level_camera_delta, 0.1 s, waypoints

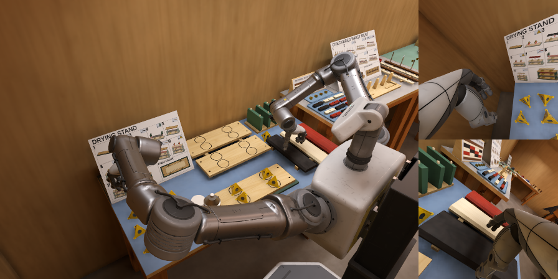R 413 1002 1228, 0 100 0, 84 0 54, 94, tips 10 -4 134, 26 106 136, 7 106 135, -11 44 71. L -288 802 751, 0 100 0, 95 0 -30, 39, tips 14 -23 134, 26 -78 136, 6 -79 135, -10 -43 71. Base. Camera 1085, 0 62 78, 100 1 0

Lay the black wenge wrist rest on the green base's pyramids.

R499511500500500500494t501503500i499497499m500497500r500500500 L500500500500500500501t500500500r500499500 B500500500
